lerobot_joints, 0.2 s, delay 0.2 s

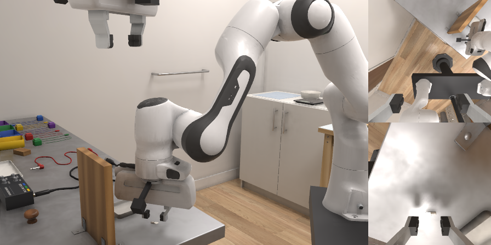R joints 31 32 7 112 -6 36 -49, 548 16 27, 0 0 -100, 100 0 0, 33. L joints 3 -24 5 117 2 87 7, 481 293 450, 0 0 -100, 0 -100 0, 80. Camera 244 760 452, 29 -93 -23, -96 -29 0
{"right_j1.pos": 31.0, "right_j2.pos": 32.1, "right_j3.pos": 6.8, "right_j4.pos": 112.4, "right_j5.pos": -5.9, "right_j6.pos": 35.7, "right_j7.pos": -48.6, "right_grip.pos": 41, "left_j1.pos": 3.1, "left_j2.pos": -23.5, "left_j3.pos": 4.7, "left_j4.pos": 116.6, "left_j5.pos": 1.9, "left_j6.pos": 86.8, "left_j7.pos": 7.3, "left_grip.pos": 100}

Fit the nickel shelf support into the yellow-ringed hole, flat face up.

{"right_j1.pos": 36.2, "right_j2.pos": 31.1, "right_j3.pos": 1.5, "right_j4.pos": 113.2, "right_j5.pos": -1.0, "right_j6.pos": 35.5, "right_j7.pos": -22.4, "right_grip.pos": 38, "left_j1.pos": 3.1, "left_j2.pos": -23.5, "left_j3.pos": 4.7, "left_j4.pos": 116.6, "left_j5.pos": 1.9, "left_j6.pos": 86.8, "left_j7.pos": 7.3, "left_grip.pos": 100}
